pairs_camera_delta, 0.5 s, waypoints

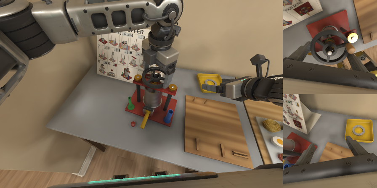R 306 -42 467, -22 -19 96, 95 -25 18, 89. L 53 -68 418, 0 59 81, 59 65 -48, 101. Base. Head -4 54. Camera 528, 0 -59 -81

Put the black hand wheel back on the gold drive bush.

R: position x=+0 y=+0 z=-1 | L: position x=+0 y=+1 z=+3 rotation rx=+0.1 ry=-3.7 rz=-4.8 grip=-10 | base forward=+0 left=+0 turn_left=+0.0
